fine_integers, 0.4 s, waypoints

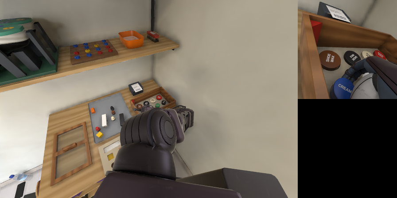R 160 -552 35, 23 -2 -97, -17 -99 -1, 36, tips 13 13 105, 21 62 105, 5 62 105, -8 36 47, -18 35 42. Base. Head -83 49. Camera 58 -82 754, 8 -65 -75, -99 -12 0
16034,-55245,3474,31050,-2653,3601,3648,1261,1266,10450,2057,6157,10539,503,6191,10505,-836,3617,4697,-1826,3520,4244,0,0,0,-14485,8494

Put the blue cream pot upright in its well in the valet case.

15990,-55255,3509,30947,-2642,3592,4943,1255,679,10465,2052,6994,10549,504,6933,10521,-836,3417,4897,-1826,3420,4544,16,7,2,-14480,8494
